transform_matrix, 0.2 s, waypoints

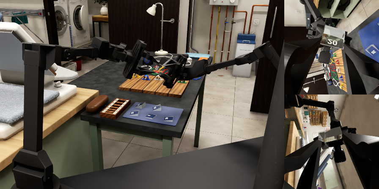R 405 -21 1082, -44 84 32, -13 -41 90, 36. L 405 14 1098, 8 -92 -39, 13 40 -91, 36. Camera -524 381 1391, 87 -30 -38, -32 -95 0
right matrix: -0.890 -0.125 -0.438 0.405 -0.356 -0.409 0.840 -0.021 -0.284 0.904 0.319 1.082; gripper: 0.036
left matrix: -0.989 0.127 0.077 0.405 -0.020 0.396 -0.918 0.014 -0.147 -0.909 -0.389 1.098; gripper: 0.036

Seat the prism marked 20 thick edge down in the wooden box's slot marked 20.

right gripper: 0.066
left matrix: -0.989 0.129 0.076 0.405 -0.018 0.397 -0.917 0.015 -0.148 -0.909 -0.391 1.098; gripper: 0.032
